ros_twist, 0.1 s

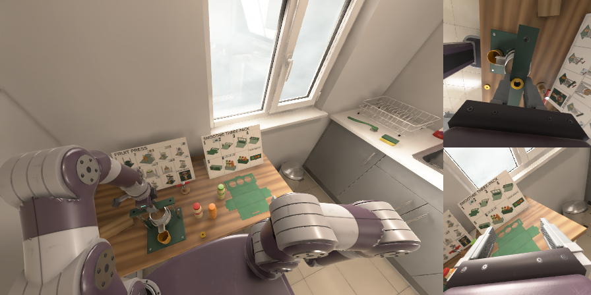R 210 -405 216, 92 -25 -29, -33 -90 -29, 94. L 390 167 221, 1 -1 -100, 100 -2 1, 30. Base. Camera 18 -29 876, 67 -24 -71, -34 -94 0

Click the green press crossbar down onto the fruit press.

right_twist: {linear: {x: 0.000, y: 0.000, z: 0.000}, angular: {x: 0.00, y: 0.00, z: 0.00}}
right_gripper: {position: 0.094}
left_twist: {linear: {x: 0.000, y: -0.001, z: -0.022}, angular: {x: 0.00, y: 0.00, z: 0.00}}
left_gripper: {position: 0.000}
cmd_vel: {linear: {x: 0.000, y: 0.000}, angular: {z: 0.00}}
